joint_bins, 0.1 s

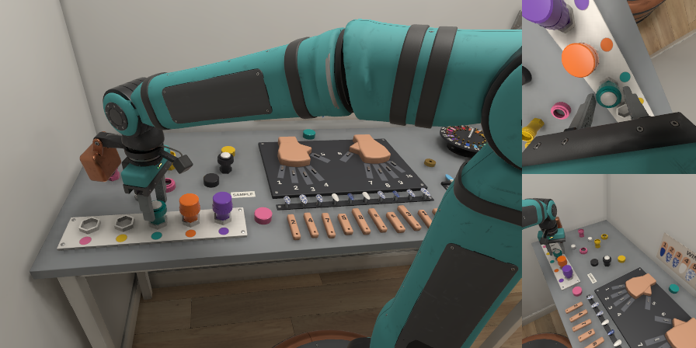R joints -66 -5 116 0 69 -18, 276 472 58, 0 0 -100, -99 10 0, 50. Camera -226 234 527, 81 3 -59, 8 -100 5

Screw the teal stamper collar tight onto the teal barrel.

128 128 128 128 128 128 87
